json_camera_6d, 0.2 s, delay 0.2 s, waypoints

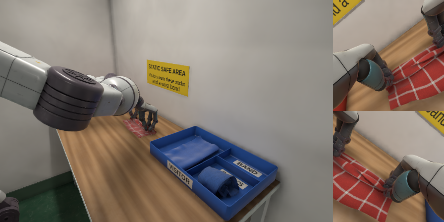R -102 88 1003, -1 93 36, 77 -22 59, 0, tips 22 48 153, 32 64 155, 5 58 153. L -206 29 1147, -1 93 36, -86 18 -48, 0, tips 20 -50 153, 30 -59 154, 5 -62 154. Base. Camera 477, 1 -93 -36
{"right": {"position": [-0.102, 0.088, 1.003], "rotation": [-0.634, -0.284, 0.719, 0.773, -0.219, 0.595], "gripper": 0.000, "thumb": [0.022, 0.048, 0.153], "index": [0.032, 0.064, 0.155], "middle": [0.005, 0.058, 0.153]}, "left": {"position": [-0.206, 0.029, 1.147], "rotation": [0.514, 0.309, -0.800, -0.858, 0.177, -0.483], "gripper": 0.000, "thumb": [0.020, -0.050, 0.153], "index": [0.030, -0.059, 0.154], "middle": [0.005, -0.062, 0.154]}, "base": [0.000, 0.000, 0.000]}

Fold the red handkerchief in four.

{"right": {"position": [-0.105, 0.087, 1.000], "rotation": [-0.646, -0.280, 0.711, 0.764, -0.223, 0.606], "gripper": 0.000, "thumb": [0.026, 0.080, 0.139], "index": [0.028, 0.041, 0.144], "middle": [0.007, 0.050, 0.149]}, "left": {"position": [-0.210, 0.029, 1.143], "rotation": [0.514, 0.309, -0.800, -0.858, 0.177, -0.483], "gripper": 0.000, "thumb": [0.025, -0.081, 0.139], "index": [0.028, -0.039, 0.144], "middle": [0.007, -0.052, 0.149]}, "base": [0.000, 0.000, 0.000]}
